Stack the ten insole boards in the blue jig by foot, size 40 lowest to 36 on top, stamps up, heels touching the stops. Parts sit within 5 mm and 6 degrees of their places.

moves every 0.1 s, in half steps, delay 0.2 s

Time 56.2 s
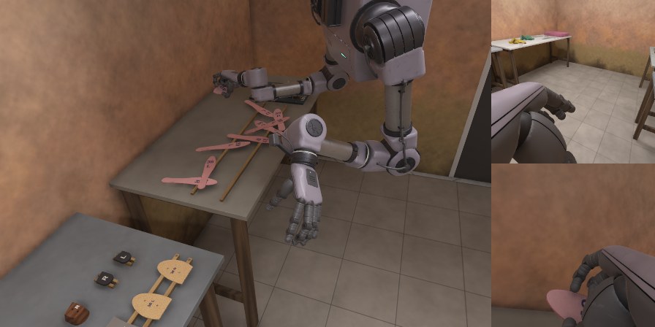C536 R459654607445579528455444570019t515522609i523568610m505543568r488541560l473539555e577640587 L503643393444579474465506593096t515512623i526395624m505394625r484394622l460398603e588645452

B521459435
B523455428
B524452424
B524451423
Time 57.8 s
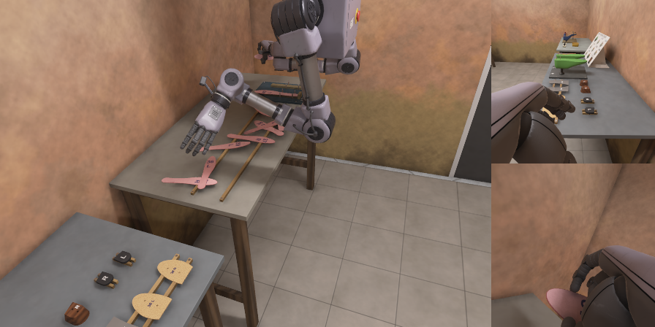C536 R507654697465579551494444583019t516522608i523569610m505543568r488541560l473539555e600640622 L443643489439579504514506599096t515512623i526395624m505394625r484394622l460398603e546645498

R503518511491510495500
R502530520485518493500
R505540526482524491500
R506548529477528491500
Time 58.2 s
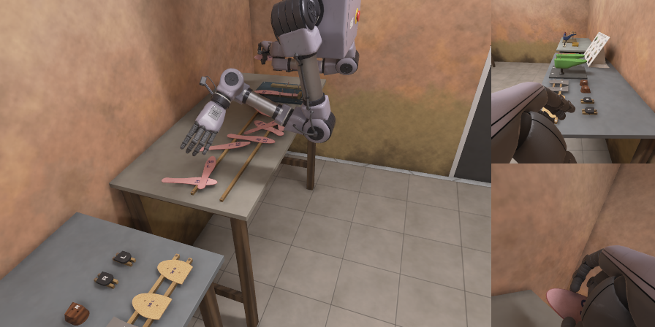C536 R507655699468581550496446584019t516522608i523569610m505543568r488541560l473539555e598641622 L443643489439579504514506599096t515512623i526395624m505394625r484394622l460398603e546645498

R508550530475530492500t500504499
R507550532475530492500
R507550532475530495500
R508548533475530495500
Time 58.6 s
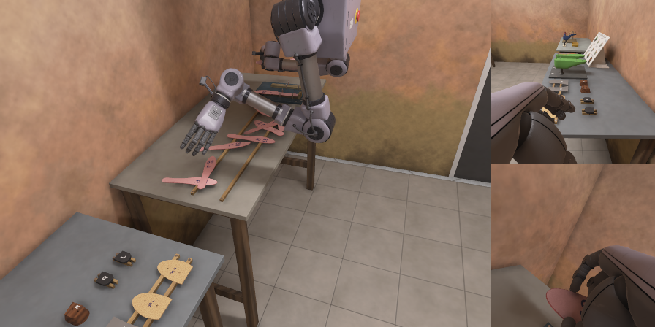C536 R509666705483590540512462592019t516522608i523569610m505543568r488541560l473539555e585643625 L443643490439579504514506599096t515512623i526395624m505394625r484394622l460398603e546645498

R508550533474530496500
R508548533475528499500
R508550533475530499500
R511548532477528500500
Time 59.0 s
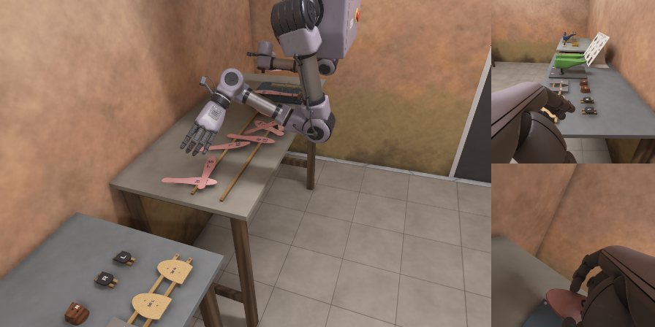C536 R511678711493597525531479593019t516522609i523569610m505543568r488541560l473539555e575642632 L443643490439579504514505599096t515512623i526395624m505394625r484394622l460398603e546645498

R508546530476528502500
R509536524482522503500
R506524517487514502500
R503514507493506500500
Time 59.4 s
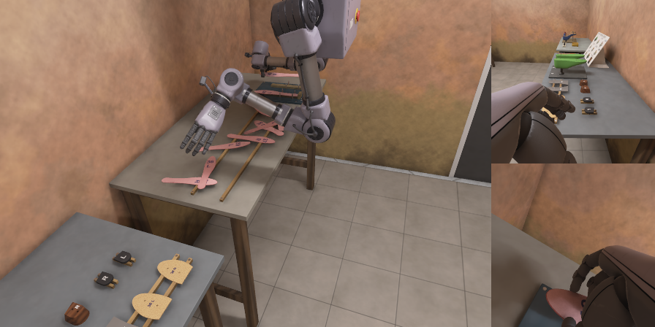C536 R513687716495599511548493588019t516522609i523569610m505543568r488541560l473539555e568640638 L443643490439579504514505599096t515512623i526395624m505394625r484394622l460398603e546645498

hold
hold
R500498500
hold
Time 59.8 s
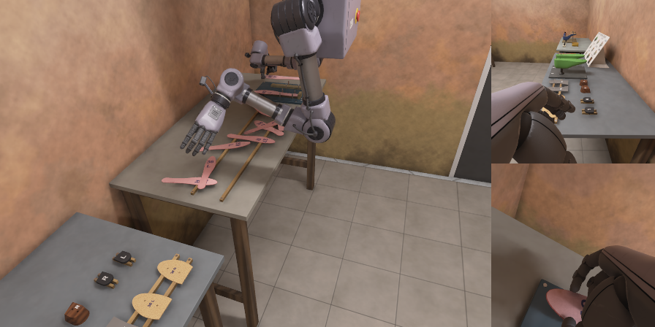C536 R514690718495600505553499585019t516522609i523569610m505543568r488541560l473539555e565638641 L443643490439579504514505599096t515512623i526395624m505394625r484394622l460398603e546645498

hold
hold
R498500499
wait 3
R500504500500502500500
R500510500
R501520498502502501500
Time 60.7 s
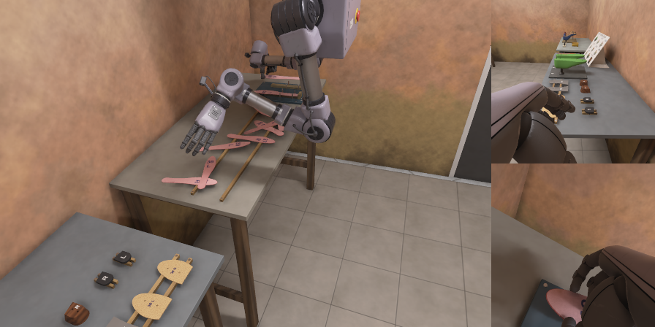C536 R513690718495600505553499585019t516522609i523569610m505543568r488541560l473539555e565638640 L443643490439579504514505599096t515512623i526395624m505394625r484394622l460398603e546645498

R501526498
R501528498500502500500
R500528500
R502526501
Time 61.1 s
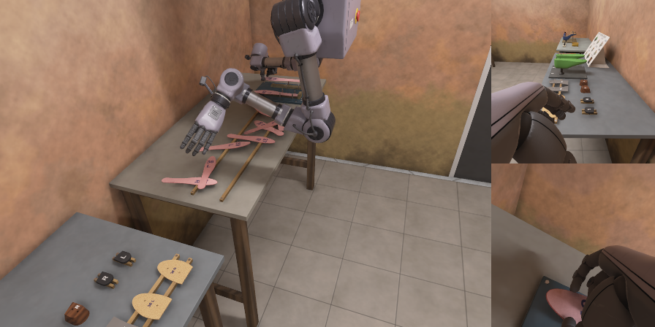C536 R513694718494600505554498584019t516522609i523569610m505543568r488541560l473539555e564639640 L443643490439579504514505599096t515512623i526395624m505394625r484394622l460398603e546645498

R503524499
R504516498
R505510499
R508506498
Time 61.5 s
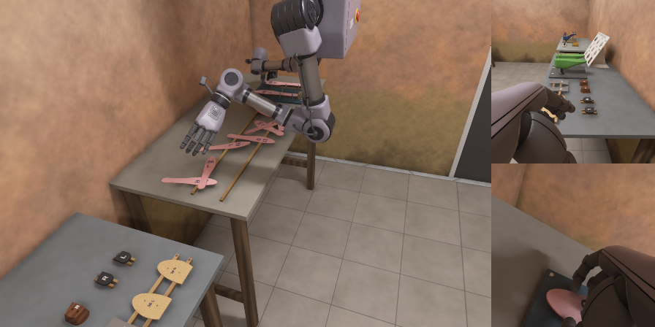C536 R514699718495600505555499584019t516522609i523569610m505543568r488541560l473539555e562639639 L443643490439579504514505599096t515512623i526395624m505394625r484394622l460398603e546645498

hold
R504502498
hold
hold
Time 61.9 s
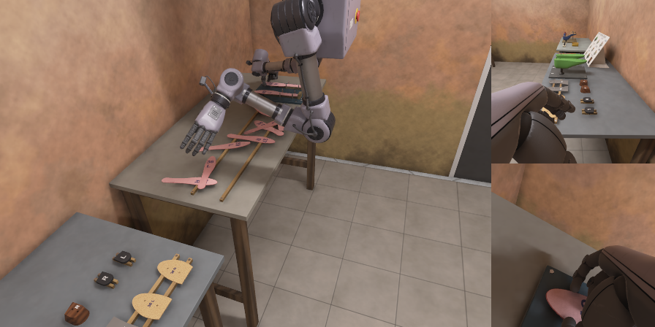C536 R514700718494600505555499584019t516522609i523569610m505543568r488541560l473539555e563639638 L443643490439579504514505599096t515512623i526395624m505394625r484394622l460398603e546645498

Rt500502500i500498499
Rt501500500i500499500
Rt500499500i500501500
hold
Rt499498500i500502500
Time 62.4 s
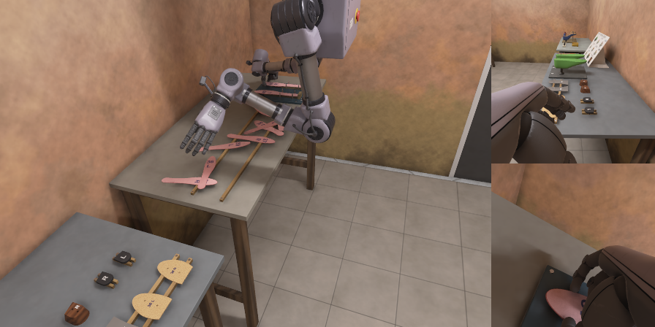C536 R515701718494600505555499584019t516522609i523569610m505543568r488541560l473539555e563639638 L443643490439579504514505599096t515512623i526395624m505394625r484394622l460398603e546645498

Ri500502500
Rt500495500i501506500m500500501r500500501l500500501
Rt500495500i501506500m500500503r500499503l500499502
Rt500497500m500500504r500499504l500499503
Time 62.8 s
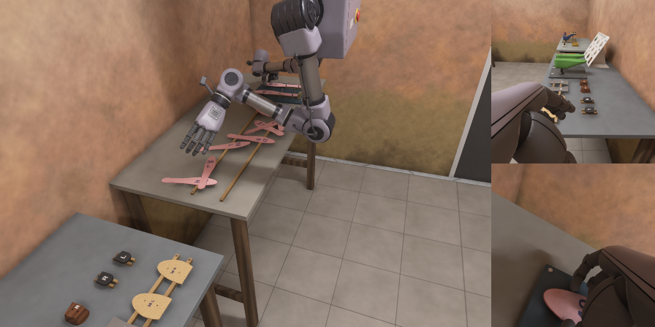C536 R515701718495600505555499584022t516520609i523571610m505543569r488541560l473539555e563639638 L443643490439579504514505599096t515512623i526395624m505394625r484394622l460398603e546645498

Rm500500504r500499504l500499503
hold
Rm500500502
R500496500r500500501
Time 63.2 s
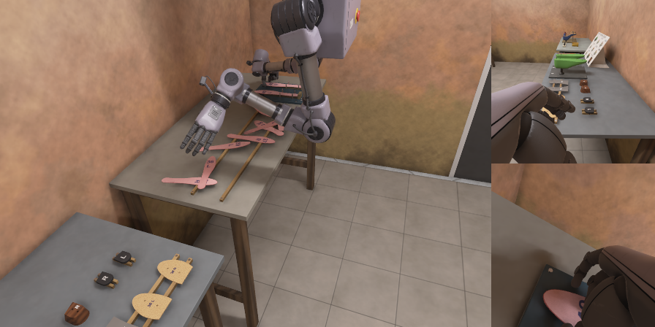C536 R515701718495600505555499584029t516516609i524576610m505543573r489540565l473538559e563639638 L443643490439579504514505599096t515512623i526395624m505394625r484394622l460398603e546645498

R500492500
R500478500
R501458498502500501500
R501442494508500502500
R502436485515500507500
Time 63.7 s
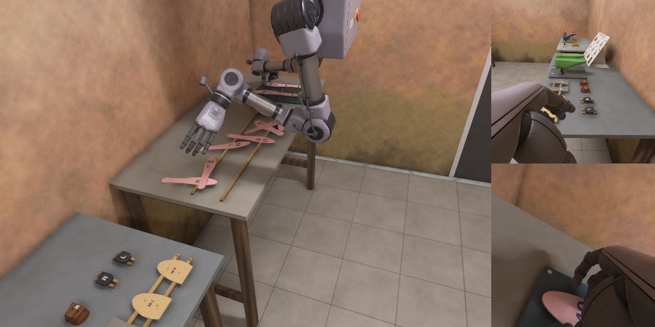C536 R515699717495600505555499584028t516516609i524576610m505543574r489540566l473538559e564639639 L443643490439579504514505599096t515512623i526395624m505394625r484394622l460398603e546645498

R499438474522498511500
R500442465529498513500
R500450461535498516500
R501452459536498517500
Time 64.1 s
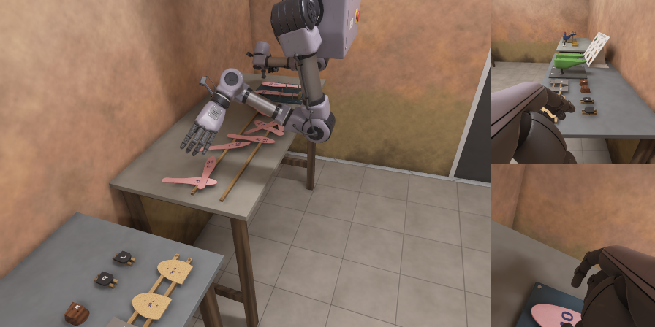C536 R515684714489598518554491583028t516516609i524576610m505543574r489540566l473538559e574641634 L443643490439579504514505599096t515512623i526395624m505394625r484394622l460398603e546645498

R501454459536496517500
R500452461535496519500
R500458465532498517500
R499470474523498512500
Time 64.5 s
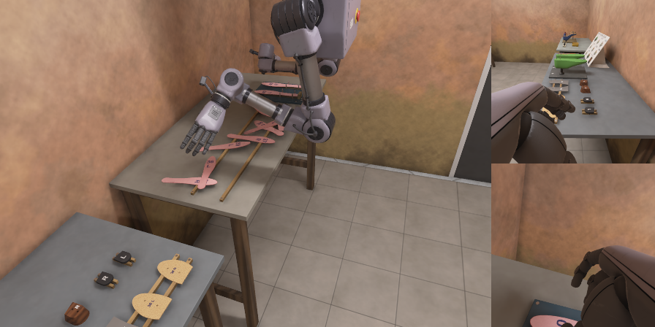C536 R515673707477588541555477580028t516516609i524576610m505543574r489540566l473538559e583644623 L443643490439579504514505599096t515512623i526395624m505394625r484394622l460398603e546645498

R498482485514498508500
R499494495507498504500
hold
hold
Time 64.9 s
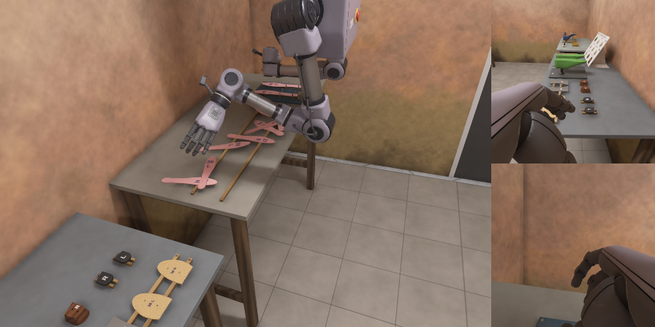C536 R514667702470579553556470577028t516516609i524576610m505543574r489540566l473538559e586645618 L443643490439579504514506599096t515512623i526395624m505394625r484394622l460398603e546645498

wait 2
B500501501
B500506503
B499515506
B499526511
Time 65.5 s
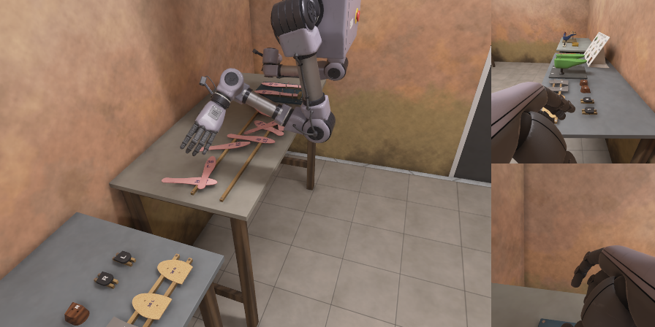C536 R514667702470579554556469577028t516516609i524576610m505543574r489540566l473538559e586645618 L443643490439579504514505599096t515512623i526395624m505394625r484394622l460398603e546645498

B499538516
B499547520
B498556524
B498561527
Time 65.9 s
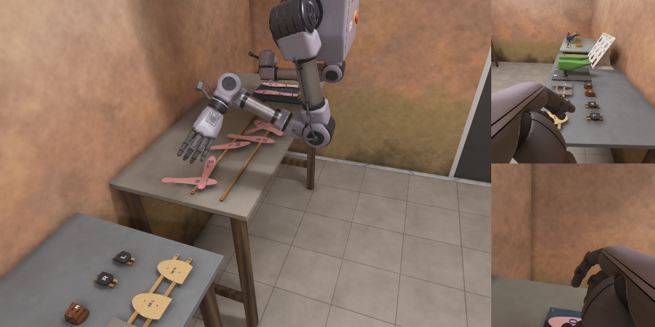C536 R504667690468579552553469579028t516516609i524576610m505543574r489540566l473538559e577645605 L441643474439579502510505599096t515512623i526395624m505394625r484394622l460398603e543645483

B497567529
B497569530
B497569530
B498569530
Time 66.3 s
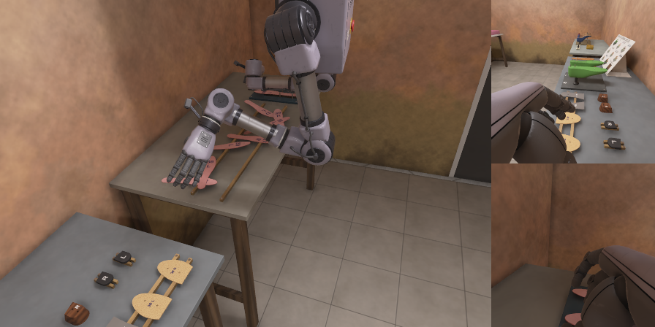C536 R486667665464579550547469582028t516516609i524576610m505543574r489540566l473538559e566645588 L437643445438579498503505600096t515512623i526395624m505394625r484394622l460398603e540645464

B498566528
B498561527
B497555524
B498546520
